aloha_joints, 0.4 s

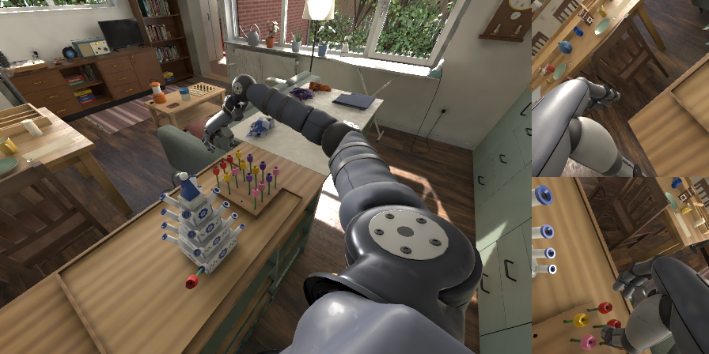R joints 72 55 -58 70 92 -72 -38, 633 -375 296, 1 -7 -100, 69 72 -4, 46, tips 15 16 124, 24 78 125, 6 77 126, -10 40 66, -21 39 60. L joints 81 58 -47 110 69 -98 41, 534 295 454, 0 0 -100, -100 0 0, 96, tips 15 12 123, 21 -106 124, 4 -106 125, -13 -107 122, -28 -104 102. Torso joints 830. Base. Head -46 43. Camera 108 -60 707, 51 -52 -68, -72 -70 0
[1.405, 1.019, -0.828, 1.914, 1.204, -1.709, 0.716, 1.00, 0.015, 0.012, 0.123, 0.021, -0.106, 0.124, 0.004, -0.106, 0.125, -0.013, -0.107, 0.122, -0.028, -0.104, 0.102, 1.254, 0.957, -1.014, 1.225, 1.608, -1.260, -0.660, 0.48, 0.015, 0.016, 0.124, 0.024, 0.078, 0.125, 0.006, 0.077, 0.126, -0.010, 0.040, 0.066, -0.021, 0.039, 0.060, 0.830, 0.000, 0.000, 0.000, -0.800, 0.751]

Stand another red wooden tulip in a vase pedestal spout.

[1.408, 1.018, -0.827, 1.914, 1.205, -1.711, 0.716, 1.00, 0.015, 0.012, 0.123, 0.021, -0.106, 0.124, 0.004, -0.106, 0.125, -0.013, -0.107, 0.122, -0.028, -0.104, 0.102, 1.228, 0.741, -1.050, 0.833, 1.600, -1.103, -0.756, 0.48, 0.015, 0.016, 0.124, 0.024, 0.078, 0.125, 0.007, 0.078, 0.126, -0.010, 0.040, 0.066, -0.021, 0.039, 0.060, 0.829, 0.000, 0.000, 0.000, -0.798, 0.751]
